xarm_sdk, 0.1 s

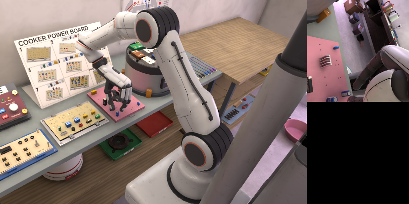R 514 -44 48, -29 25 -93, -74 -66 6, 5, tips 21 47 176, 23 86 178, 9 62 105, -14 57 94, -30 56 85. Base. Camera -111 488 780, 49 -60 -64, -69 -71 15
arm.set_servo_cartesian([514.3, -43.9, 47.8, 176.6, 21.9, -49.5])
arm.set_gripper_position(33)
arm.move_thumb(21.5, 47.5, 176.3)
arm.move_index(22.5, 86.3, 178.1)
arm.move_middle(9.2, 61.9, 105.2)
arm.move_ring(-14.0, 57.2, 94.0)
arm.move_little(-30.1, 55.7, 84.9)
base.move(0.0, 0.0, 0.0)

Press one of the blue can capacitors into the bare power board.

arm.set_servo_cartesian([514.3, -44.0, 48.1, 176.5, 21.8, -49.7])
arm.set_gripper_position(35)
arm.move_thumb(21.6, 47.2, 176.3)
arm.move_index(22.4, 86.1, 178.1)
arm.move_middle(9.1, 61.7, 104.5)
arm.move_ring(-14.1, 57.2, 93.3)
arm.move_little(-30.5, 55.9, 84.5)
